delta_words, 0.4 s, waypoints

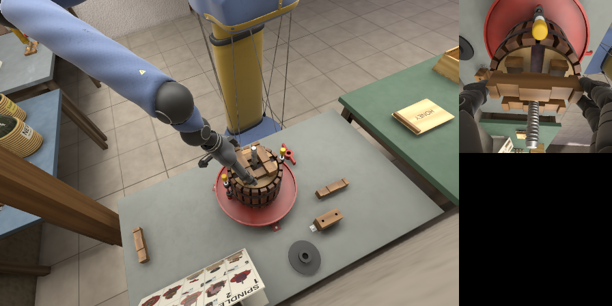R -29 634 387, 39 91 17, -41 0 91, 134, tips 0 -80 178, 15 77 178, -15 77 179. Base. Camera 1631, -9 82 56, 99 11 0

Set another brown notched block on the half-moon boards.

R down 10 away 1 tipaway 0 close 14t500522504i500480503m500482502 B500500500
